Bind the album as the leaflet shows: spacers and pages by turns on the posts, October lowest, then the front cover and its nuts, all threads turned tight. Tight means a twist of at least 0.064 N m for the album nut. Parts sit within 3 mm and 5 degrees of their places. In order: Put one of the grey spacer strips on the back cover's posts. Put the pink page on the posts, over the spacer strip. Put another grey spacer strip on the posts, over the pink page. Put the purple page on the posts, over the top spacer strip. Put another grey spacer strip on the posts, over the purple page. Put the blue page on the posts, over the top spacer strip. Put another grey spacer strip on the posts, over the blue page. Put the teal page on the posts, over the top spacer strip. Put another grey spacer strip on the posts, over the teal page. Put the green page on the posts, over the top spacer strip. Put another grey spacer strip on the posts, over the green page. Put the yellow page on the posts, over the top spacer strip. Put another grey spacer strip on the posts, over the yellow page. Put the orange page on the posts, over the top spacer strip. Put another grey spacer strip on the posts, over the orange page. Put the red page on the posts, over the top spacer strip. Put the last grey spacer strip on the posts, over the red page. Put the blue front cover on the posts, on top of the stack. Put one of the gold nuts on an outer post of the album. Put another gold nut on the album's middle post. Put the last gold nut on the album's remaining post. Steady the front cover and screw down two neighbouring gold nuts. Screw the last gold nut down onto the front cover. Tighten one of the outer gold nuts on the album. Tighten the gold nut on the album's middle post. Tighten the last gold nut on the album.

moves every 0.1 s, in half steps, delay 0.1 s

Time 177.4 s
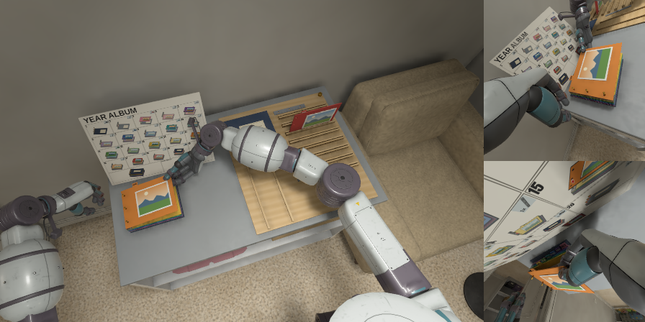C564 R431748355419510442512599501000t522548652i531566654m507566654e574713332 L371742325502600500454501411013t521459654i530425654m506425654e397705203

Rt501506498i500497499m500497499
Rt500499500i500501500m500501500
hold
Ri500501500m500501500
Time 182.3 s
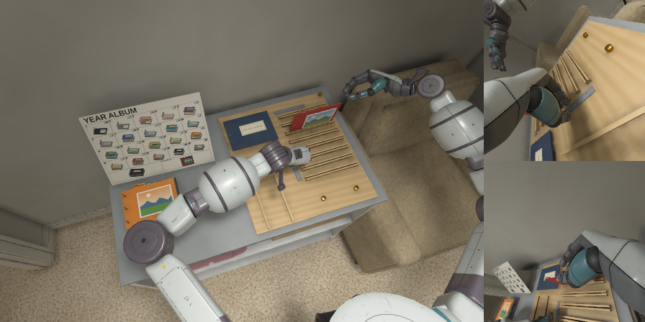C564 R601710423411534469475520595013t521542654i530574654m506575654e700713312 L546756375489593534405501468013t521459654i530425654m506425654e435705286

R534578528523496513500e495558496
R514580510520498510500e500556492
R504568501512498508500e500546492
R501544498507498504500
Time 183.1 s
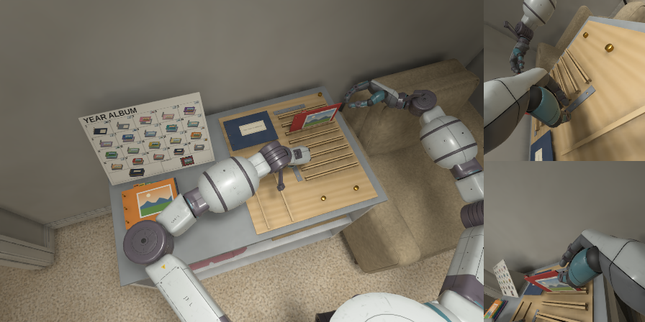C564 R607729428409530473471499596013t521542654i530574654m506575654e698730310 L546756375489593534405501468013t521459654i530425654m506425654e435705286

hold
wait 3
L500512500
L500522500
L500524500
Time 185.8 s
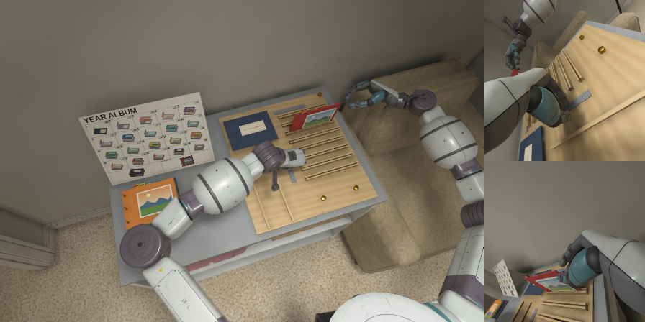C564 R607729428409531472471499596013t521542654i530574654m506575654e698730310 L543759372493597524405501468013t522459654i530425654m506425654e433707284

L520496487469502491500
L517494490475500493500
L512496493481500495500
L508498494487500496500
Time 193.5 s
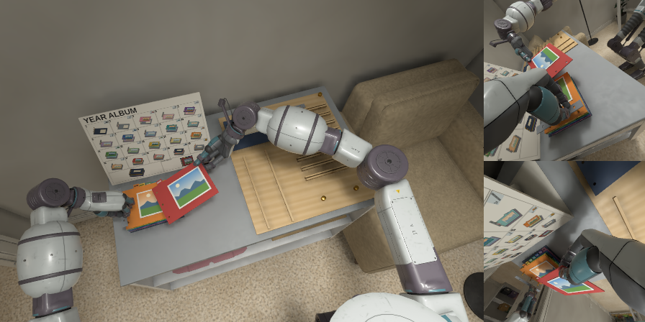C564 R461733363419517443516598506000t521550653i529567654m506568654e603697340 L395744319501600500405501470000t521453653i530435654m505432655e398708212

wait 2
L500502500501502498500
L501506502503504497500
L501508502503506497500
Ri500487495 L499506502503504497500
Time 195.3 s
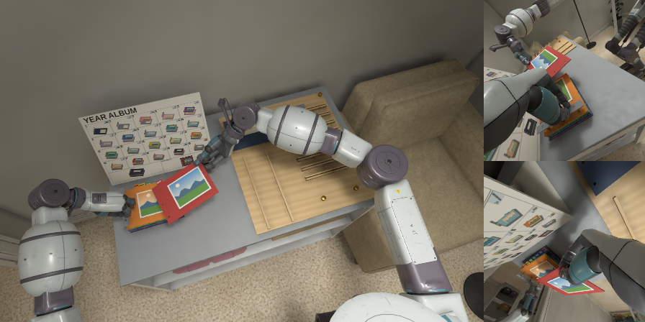C564 R461733363419517443516598506000t521550653i529567654m506568654e603697340 L395746319505600502403505475000t521453653i530435654m505432655e398709213

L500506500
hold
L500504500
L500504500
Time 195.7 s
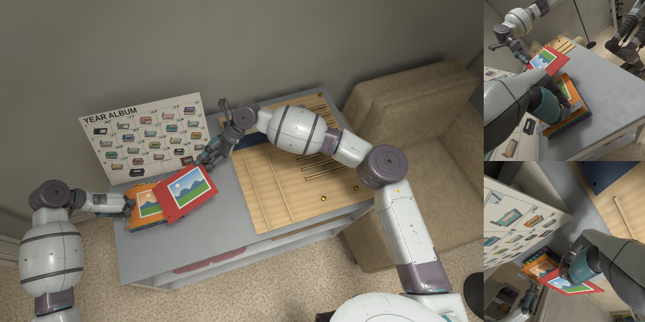C564 R461733363419517443516598506000t521550653i529567654m506568654e603697340 L395748319505600502403505475000t521453653i530435654m505432655e398709213

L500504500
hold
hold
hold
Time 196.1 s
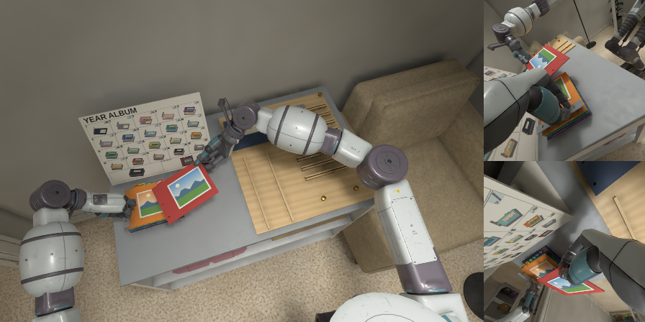C564 R461733363419517443516598506000t521550653i529567654m506568654e603697340 L395748319505600502403505475000t521453653i530435654m505432655e398710213

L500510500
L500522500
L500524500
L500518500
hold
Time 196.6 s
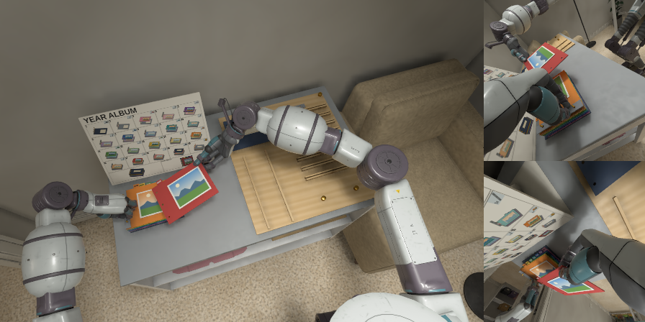C564 R461733363419517443516598506000t521550653i529567654m506568654e603697340 L395752319505600502403505474000t521453653i530435654m505432655e398710212

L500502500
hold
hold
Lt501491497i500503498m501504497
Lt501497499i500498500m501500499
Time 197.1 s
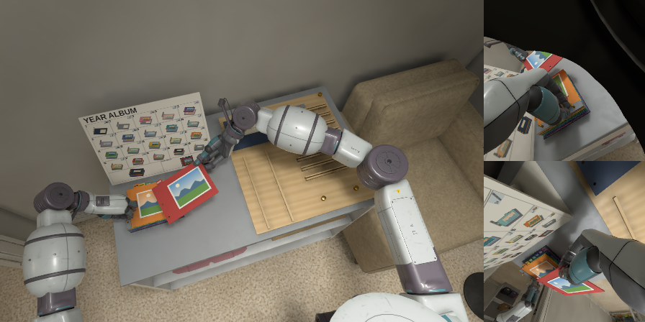C564 R461733363419517443516598506000t521550653i529567654m506568654e603697340 L395753319505600502403505474000t521453653i530435654m505432655e398711212

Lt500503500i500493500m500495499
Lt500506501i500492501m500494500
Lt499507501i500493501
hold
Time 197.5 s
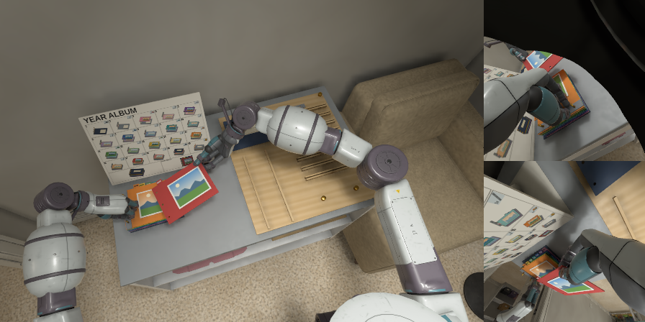C564 R461733363419517443516598506000t521550653i529567654m506568654e603697340 L395753319505600502403505474006t522455653i530429654m506428654e398711212

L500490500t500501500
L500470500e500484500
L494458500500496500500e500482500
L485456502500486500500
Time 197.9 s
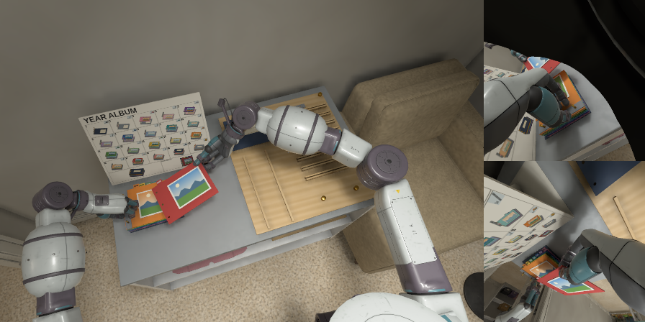C564 R461733363419517443516598506000t521550653i529567654m506568654e603697340 L395750319505600502403505475013t521458653i530425655m506425655e398709213

R490498497500502500500 L476470504498474499500
R470502489499506502500 L467484505498468499500
R443502480499512502500 L462494508499466502500
R422504474498516501500e453492491 L462496508499464502500
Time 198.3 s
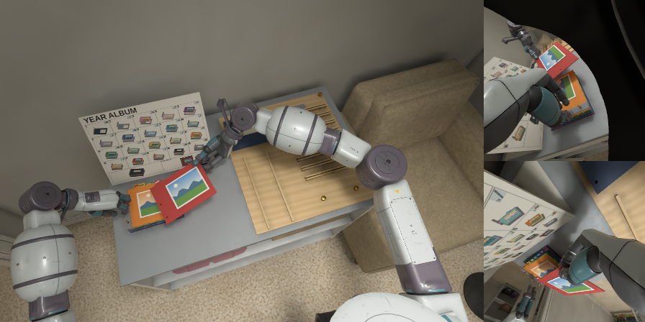C564 R458733362418517445516599506000t521550653i529567654m506568654e602697340 L390743320505600502409505459012t521458653i530425655m506425655e398708211

R409504470498518501500 L465494507499464502500
R405508469499520502500 L463494506499464502500
R420518473499520502500 L465496507499464502500
R447530483499518502500e469496491 L466496509499464502500
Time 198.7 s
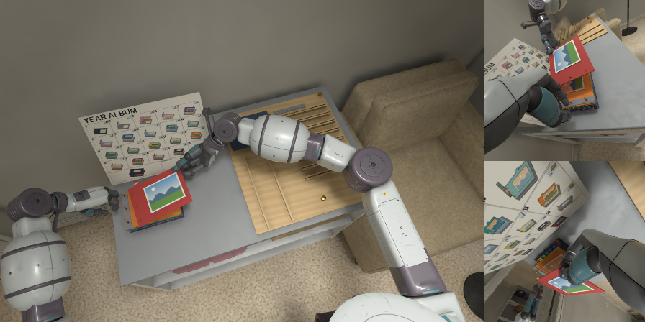C564 R440734356412515455516599503000t521550653i529567654m506568654e590696337 L382742322503600501423503437012t521458653i530425655m506425655e398707207

R475534493500514500500e487498496 L466494509499466502500
R492526498500510500500 L469494508499466502500
R500518500 L472496504501470502500
L479498502501478502500
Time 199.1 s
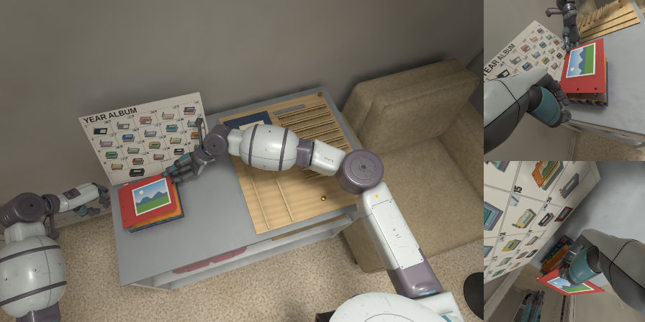C564 R432740354408515464515599502000t521550653i529567654m506568654e586696336 L375741324502600500442502419012t521458653i530425655m506425655e397707205

L484498504500484500500
L489498503500490500500
L493500502499494502500
hold
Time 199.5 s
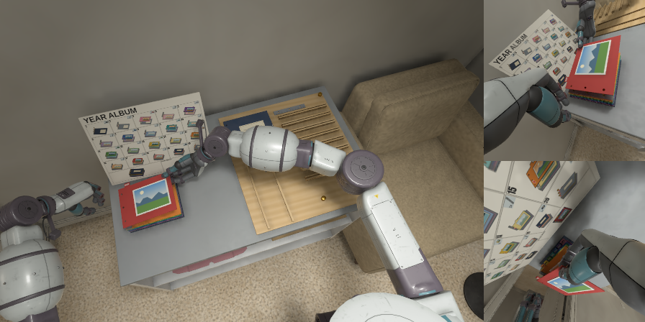C564 R432741354408515464515599502000t521550653i529567654m506568654e586697336 L371741324502600501453502412012t521458653i530425655m506425655e397707203

Rt504524490i500488495m500491495
hold
hold
hold
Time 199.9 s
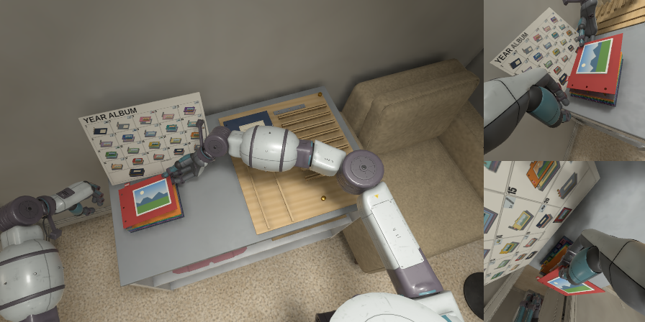C564 R432741354408515464515599502000t522550653i530567654m506568654e586697336 L371741324501600500454501411012t521458653i530425655m506425655e397707203

R499504502
R499506504501502502500
R497508503
R499508504502500501500
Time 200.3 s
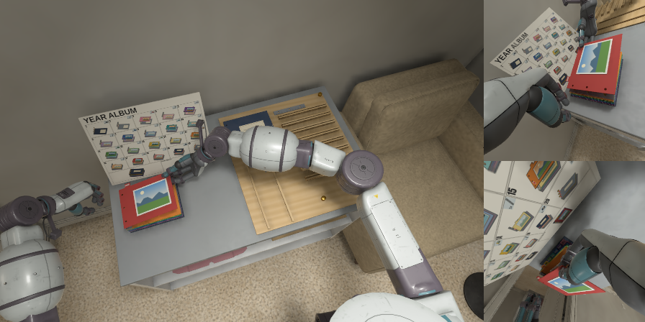C564 R432742355407515465515599502000t522550653i530567654m505568654e586697336 L371741324501600500454501411012t521458653i530425655m506425655e397707203

R499508502
hold
R501504498
R500506500
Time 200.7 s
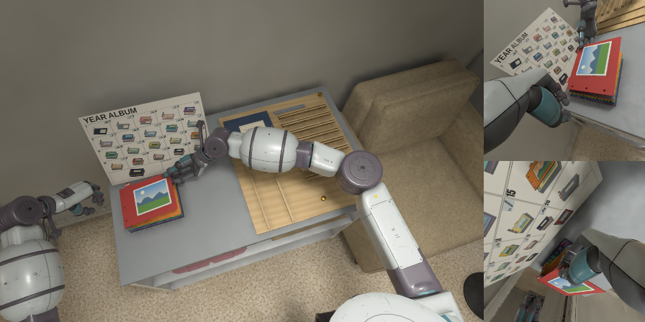C564 R432743355407515465515599503000t522550653i530567654m505568654e586698336 L371741324501600500454501411012t521458653i530425655m506425655e397707203

R500506500
R500506500
hold
hold
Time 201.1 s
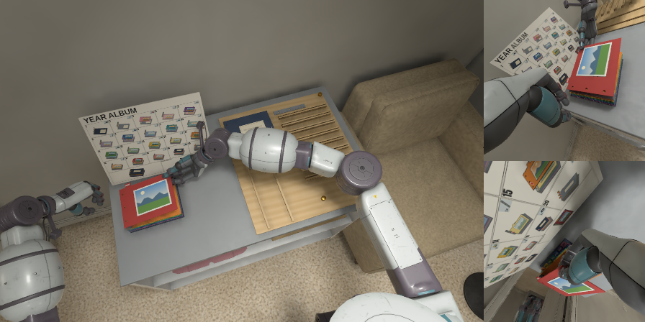C564 R432744355407515465515599503000t522550653i530567654m505568654e586699336 L371741324501600500454501411012t521458653i530425655m506425655e397707203

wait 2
R500498500
hold
R500498500
R501498498501502498500
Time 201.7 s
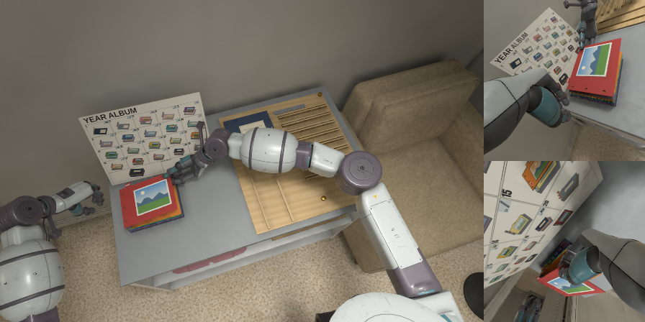C564 R432744355407515465515599503000t522550653i530567654m505568654e586699336 L371741324501600500454501411012t521458653i530425655m506425655e397707203

R501496498
R498496499
hold
R500502500 L500500500
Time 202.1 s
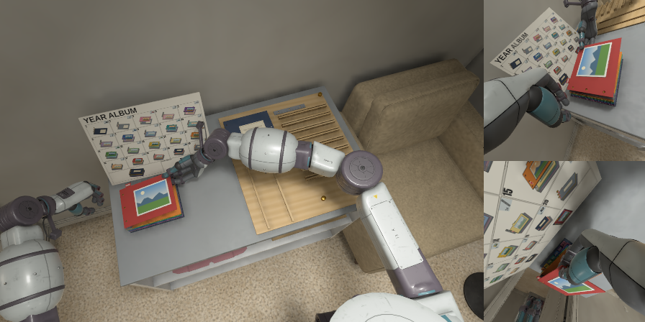C564 R432744355407516466516599503000t522550653i530567654m505568654e585698336 L371741324501600500454501411012t521458653i530425655m506425655e397707203

R500504500502500501500
hold
R500502500500500500500
hold
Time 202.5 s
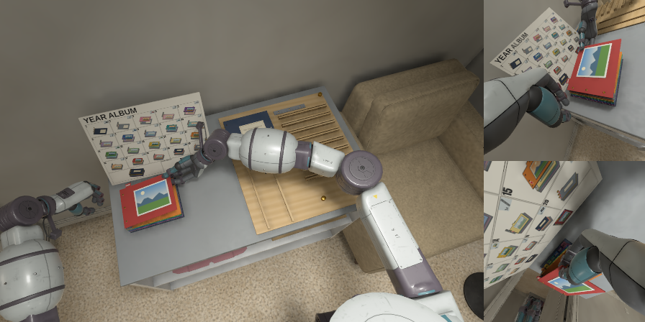C564 R432744355407516466516599504000t522550653i530567654m505568654e585698336 L371741324501600500454501411012t521458653i530425655m506425655e397707203

hold
hold
R502508501
R502516501
hold
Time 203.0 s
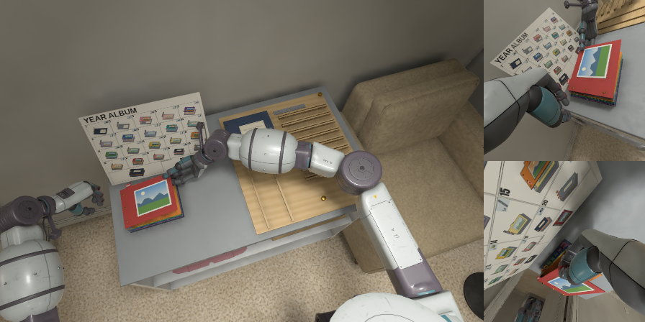C564 R432746355407516466516599504000t522550653i530567654m505568654e585698336 L371741324501600500454501411012t521458653i530425655m506425655e397707203

R500504500
hold
hold
Rt502512496i500494498m500496498
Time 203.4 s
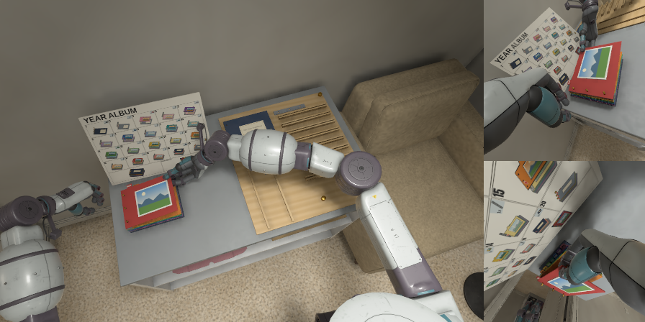C564 R432747355407516466516599504000t522550653i530567654m505568654e586699336 L371741324501600500454501411012t521458653i530425655m506425655e397707203

Rt500501500i500499500m500499500
Rt500499500i500501500m500501500
hold
Rt500500499i500501499m500501499
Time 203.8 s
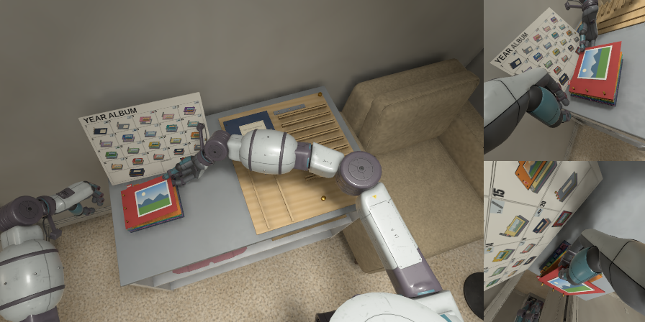C564 R432747355407516466516599504001t521548653i530569655m505569654e586699336 L371741324501600500454501411012t521458653i530425655m506425655e397707203

Rt500500499i500501500m500501500
Rt500495500i500505500m500505500
Rt500494500i500506500m500506500
Ri500504500m501504500
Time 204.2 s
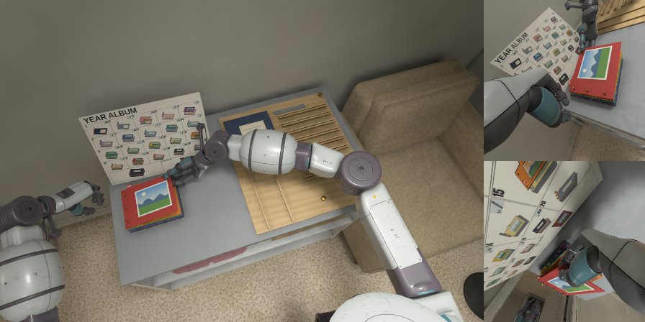C564 R432747355407516466516599504007t521545653i530572654m505573654e586699336 L371741324501600500454501411012t521458653i530425655m506425655e397707203

hold
R500502500501502496500 L512500503
R501504498501502488500t500500501m500502501 L530502513500496500500
R501504496502502480500 L552504521500494500500
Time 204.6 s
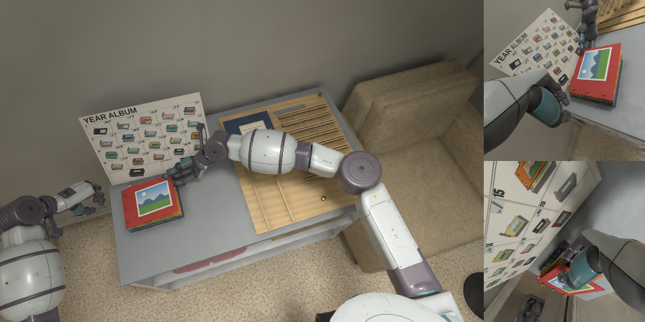C564 R432747355407518467518598504012t521542653i530575654m506574654e585699336 L372741325501600500454501411012t521458653i530425655m506425655e397707203

R504504495503502474500e465468486 L573504529500492500500
R508504494504502470500e465478486 L588504534500490500500
R514508494502502470500m500503501e470488487 L597504538500490500500e501494502
R531506494503500476500e496502499 L601504539502490501500
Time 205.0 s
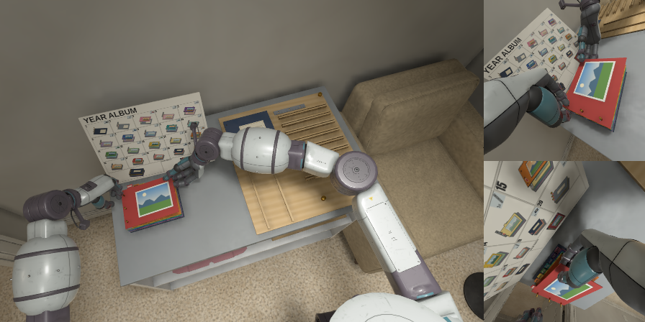C564 R434749354412536469537593506013t521542654i530575654m506576655e579693333 L389742331501600500460500408012t521458653i530425655m506425655e397707202

R556500499506496485500e537510515 L603502540502490499500
R581496515509490492500m500499500e566502523 L605504538501490498500
R594488527512482493500m500498499e573486521 L607504541500490500500
R601486533515478490500e575472515 L603504540500490500500
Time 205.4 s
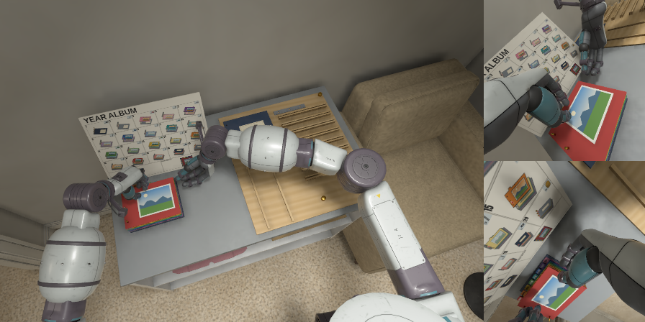C564 R447749355418547467545588512014t521542654i530575654m506576655e585693335 L411743340501600500467500406012t521458653i530425655m506425655e397706205

R603484534518476488500e576468511 L599504539500490500500
R605484534518474488500e574472509 L601504539502490499500
R604484536517474490500e571474508 L603504540502488499500
R604484536517476490500e574474504 L603504540500488500500
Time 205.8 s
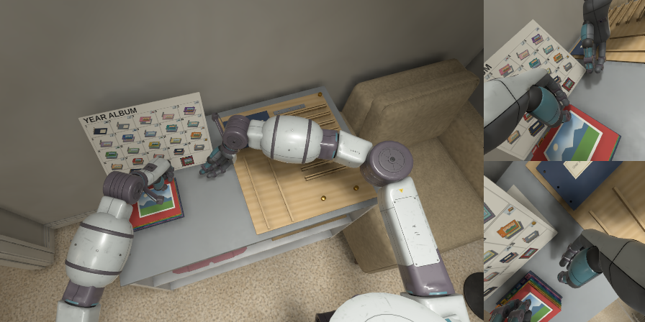C564 R470746362428557461548582532013t521542654i530575654m506575654e602687338 L432744348501600500475500403012t521458653i530425655m506425655e398706214

R605486534518476488500e572478502 L602506542500490500500
R602482535518476488500e571474498 L599504545500490500500
R603484534518476488500e570476497 L599504545500490500500
R603486532518476488500e571476493 L598506549502490501500
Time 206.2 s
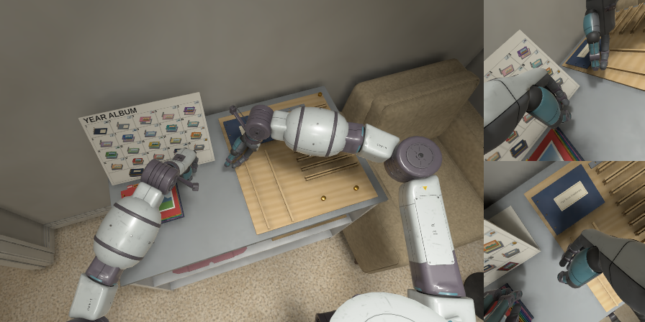C564 R493743370440568457547573550013t521542654i530575654m506575654e618682339 L454745358501600499483499401012t521458653i530425655m506425655e401705228

R603486534517476490500e573480492 L597506555502490501500
R603484534515476490500e570478489 L593504560500488500500
R605484534516476488500e568478486 L590500565500488500500
R603488532518476488500e571486485 L587506566500490500500
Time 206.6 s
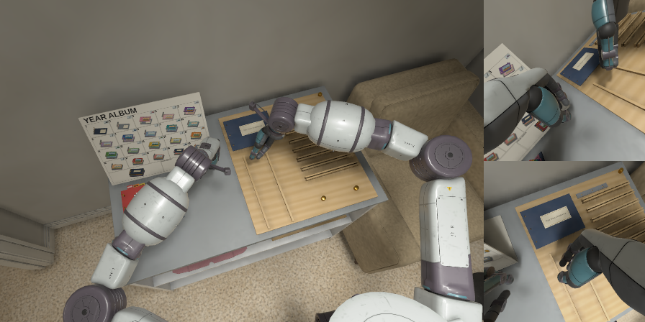C564 R515740377453577457541562566013t521542654i530575654m506575654e634677337 L474746370501600499491499400012t521458653i530425655m506425655e407704247

R603482534517476490500e571486483 L584504572502490501500
R603488532517476490500e572490481 L580506575502488501500
R603484534517478490500e576488476 L577502578502488501500
R603486532518478488500e572490475 L576504578502490501500
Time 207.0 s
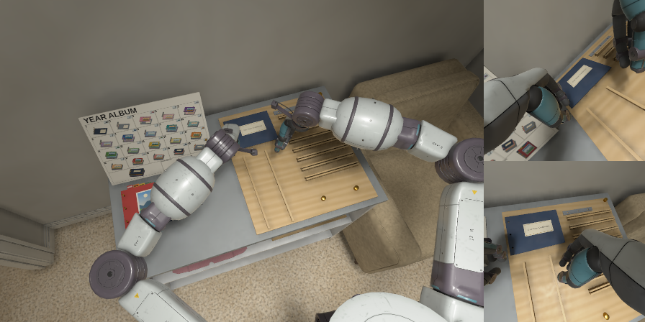C564 R538738384466585460532550580013t521542654i530575654m506575654e650674333 L491747385501600499500499400012t521458653i530425655m506425655e419703267

R603484532518476488500e572494473 L574502582502490501500
R603484532518476488500e573498471 L573504581502490501500
R606486530517478490500e573502469 L573506579502488501500
R605486532517478490500e572502466 L573504581502488501500
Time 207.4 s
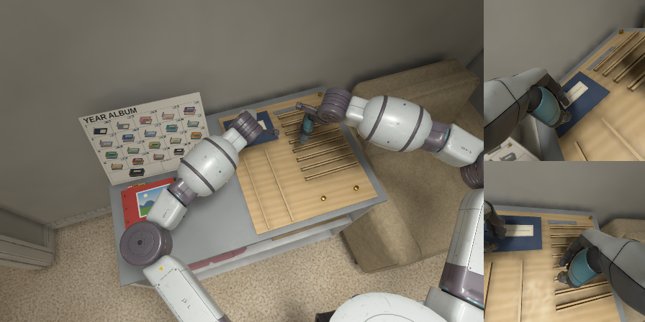C564 R561735391479592467521537591013t521542654i530575654m506575654e665673327 L507748403501600499507499400012t521458653i530425655m506425655e434702285

R604486530517476490500e571502464 L574504582502490501500
R603484532518476488500e567502463 L574504582502490501500
R604486530518478488500e567508461 L573504579502490501500
R604488530517478490500 L573506579502488501500
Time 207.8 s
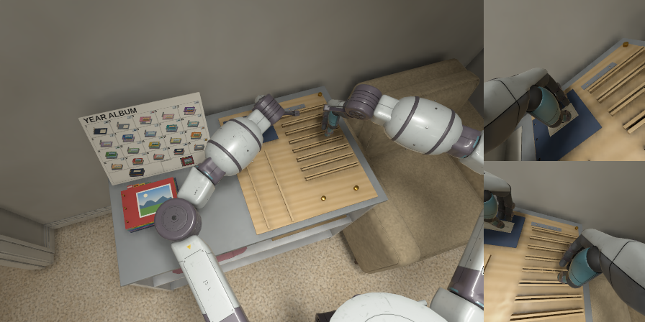C564 R584732398492597477507524597013t521542654i530575654m506575654e680674320 L523749420501600498516498401012t521458653i530425655m506425655e455701301

R604486530517476490500e569540463 L573506581502488501500
R606488530517476490500 L573510579502488501500
R608488531517478490500 L568512576504490501500
R604486530517478490500 L555520562503490503500
